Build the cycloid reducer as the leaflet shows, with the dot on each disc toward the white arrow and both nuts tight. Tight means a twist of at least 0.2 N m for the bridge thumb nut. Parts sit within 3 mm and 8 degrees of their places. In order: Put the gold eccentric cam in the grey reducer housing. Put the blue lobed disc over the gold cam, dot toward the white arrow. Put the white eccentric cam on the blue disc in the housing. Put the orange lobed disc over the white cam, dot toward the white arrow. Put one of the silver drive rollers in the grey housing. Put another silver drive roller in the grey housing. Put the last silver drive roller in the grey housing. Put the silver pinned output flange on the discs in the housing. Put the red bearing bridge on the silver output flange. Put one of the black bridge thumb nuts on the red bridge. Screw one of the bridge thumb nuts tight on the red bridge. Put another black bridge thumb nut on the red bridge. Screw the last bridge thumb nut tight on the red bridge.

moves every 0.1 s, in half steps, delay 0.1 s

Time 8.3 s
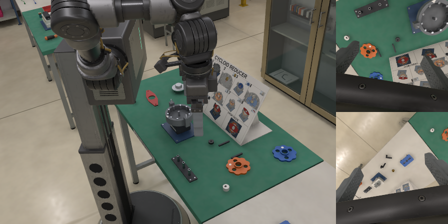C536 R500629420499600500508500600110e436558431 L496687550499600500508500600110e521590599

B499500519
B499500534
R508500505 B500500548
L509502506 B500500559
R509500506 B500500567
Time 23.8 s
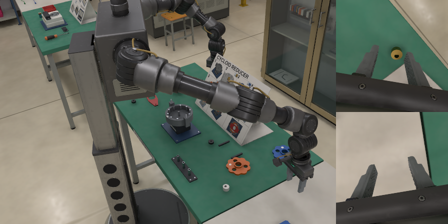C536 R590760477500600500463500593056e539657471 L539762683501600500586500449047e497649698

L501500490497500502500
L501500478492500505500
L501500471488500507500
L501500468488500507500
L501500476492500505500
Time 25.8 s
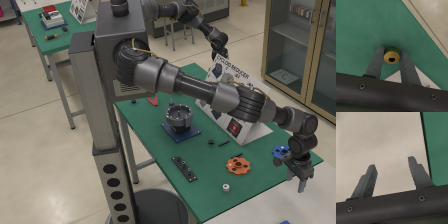C536 R590760477500600500463500593056e539657471 L540775676495599491586500449025e502660689

hold
hold
hold
L499480498
L499456498500502500500
L500418500502514499500
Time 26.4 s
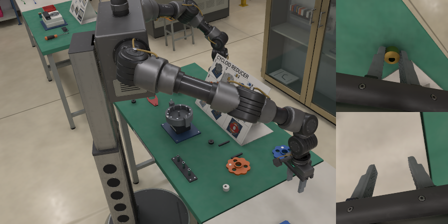C536 R590761477500600500463500593056e539657471 L540771676495599491586500449025e501657691

L498390501502528499500e495416534
L498368501500540500500e496400531
L498362501500546500500e488396526
L499356503502550499500e488394522
L498356501502554499500
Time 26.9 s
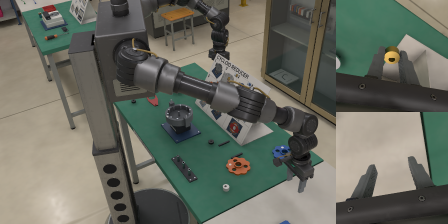C536 R590760477500600500463500593056e539657471 L540743676494600494568499426025e499638698

L498356501501558502500
L498356501501560502500
L500356493502562499500
L501360478502564499500e485406488
L501382445502564499500e503414470
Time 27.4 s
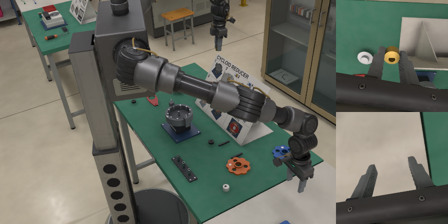C536 R590761477500600500463500593056e539657471 L540707676494600498522500403025e494614701

L501412412500564500500
L500456382500566500500
L494498369499566498500
L480532366499566498500
L467548372497566499500
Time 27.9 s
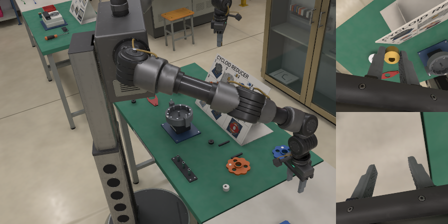C536 R590761477500600500464500593056e539657471 L539694650496600502466500406025e500600690

L455560379497564499500e561522431
L448564384496564498500
L445568386496562498500
L448568386496560498500
L449570388497558499500
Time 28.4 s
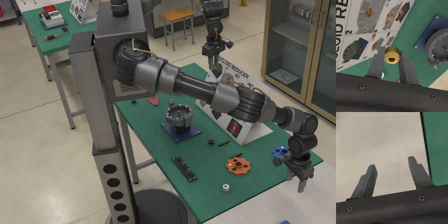C536 R590760477500600500463500593056e539657471 L527710620498600502421500439025e516607672

L446570387497558499500e553558389
L446570387497556499500e545560375
L444568389497552499500
L447566392497548499500
L452560400497542499500
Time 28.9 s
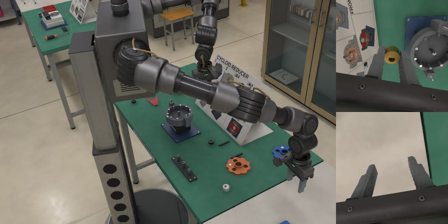C536 R590760477500600500463500593056e539657471 L514728591499600501401499484025e529622642

L465546425497530499500
L476530451497518499500
L486514478499510498500
hold
L498500501500500500500
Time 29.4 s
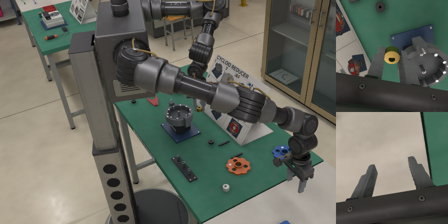C536 R590761477500600500463500593056e539657471 L507736577500600500400500504025e530634623

hold
hold
B499500504
B497500516
B494500534
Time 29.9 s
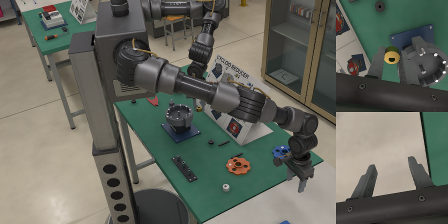C536 R591761478500600500463500593056e539657471 L507736577500600500400500503025e530634623

R500498507 L499498506 B490500550
B488499562
B487499568
R499496503 B487499566
B488499560
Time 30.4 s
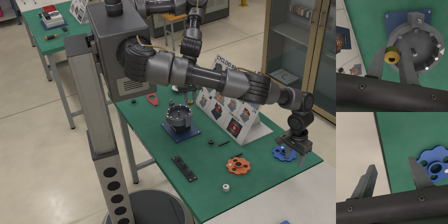C536 R599760513500600500445500583056e548657493 L496736593500600500402500482025e512634640

B490500549
R500502496 B493500533
R501502494 B497500516
R501502494 L502500496
hold
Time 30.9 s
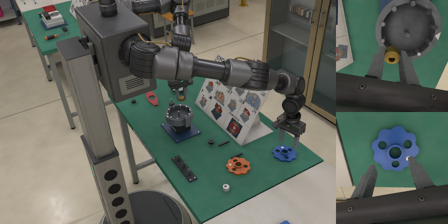C536 R600760535500600500434500575056e553657512 L487736601500600500405500470025e494634652

hold
hold
hold
hold
hold
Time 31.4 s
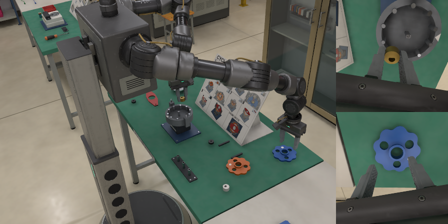C536 R600760535500600500434500575056e553657511 L488736601500600500405500470025e494634651

hold
L494504487503500501500
L489508474507500503500
L482518460512500504500
L482526452515500505500e514538416
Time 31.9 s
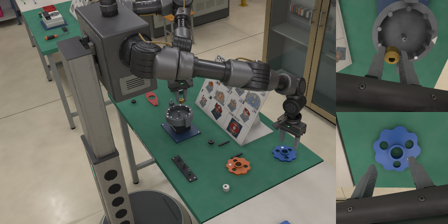C536 R600761535500600500434500575056e553657511 L487738598499600503405500470025e495635647

L487530464511500503500e505550440
L493528481507500500500e499546472
L497518499e498524489
hold
hold
